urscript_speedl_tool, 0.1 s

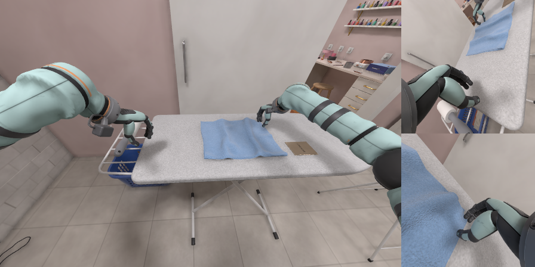R 294 357 518, 0 100 1, -13 -1 99, 28, tips 12 19 104, 17 60 105, 4 60 105. L -167 268 294, 0 100 1, -52 0 -85, 28, tips 13 -19 104, 18 -59 105, 4 -59 105. Camera 1249, 1 64 77, 100 -2 0

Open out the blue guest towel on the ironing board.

speedl(in_tool([0.000, 0.001, 0.000, 0.00, 0.00, 0.00]), a=5) # right
rq_move(165) # right
set_thumb([0.000, 0.000, 0.000]) # right
set_index([0.000, 0.000, 0.000]) # right
set_middle([0.000, 0.000, 0.000]) # right
speedl(in_tool([-0.001, 0.000, 0.000, 0.00, 0.00, 0.00]), a=5) # left
rq_move(167) # left
set_thumb([0.000, 0.000, 0.000]) # left
set_index([0.000, 0.000, 0.000]) # left
set_middle([0.000, 0.000, 0.000]) # left
